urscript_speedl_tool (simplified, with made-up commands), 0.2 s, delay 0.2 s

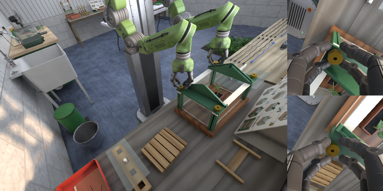R 122 449 529, 0 100 -1, 97 0 -23, 13, tips 19 -14 146, 18 14 147, -18 14 147, -18 -16 145. L 358 461 710, 0 100 0, 90 0 -44, 13, tips 18 14 147, 18 -14 147, -18 -15 147, -18 15 147. Base. Camera 661, -11 68 73, 99 17 0

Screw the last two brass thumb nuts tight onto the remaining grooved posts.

right: speedl(in_tool([-0.009, -0.002, 0.002, -0.01, 0.02, -1.73]), a=5)
right: rq_move(246)
right: set_thumb([0.000, 0.025, 0.000])
right: set_index([0.000, -0.027, 0.001])
right: set_middle([0.000, 0.000, 0.000])
right: set_ring([0.000, 0.128, -0.024])
left: speedl(in_tool([-0.010, -0.001, 0.000, 0.00, 0.01, -1.75]), a=5)
left: rq_move(247)
left: set_thumb([0.000, -0.025, 0.000])
left: set_index([0.000, 0.030, 0.000])
left: set_middle([0.000, 0.028, 0.001])
left: set_ring([0.000, 0.000, 0.000])
set_base([0.000, 0.000, 0.00])
